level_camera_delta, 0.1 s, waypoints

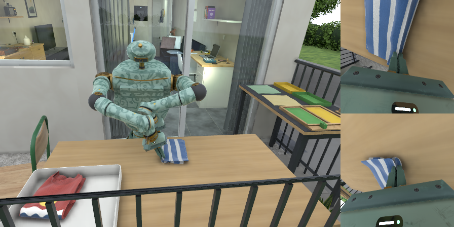R -15 657 868, 41 91 4, -91 41 -3, 3. L -21 655 1017, 43 90 0, -90 43 -4, 3. Base. Camera 1461, 2 43 90, 100 -4 0

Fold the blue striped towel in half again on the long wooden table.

R510500500500500500497 L510500501500500500497 B500490500
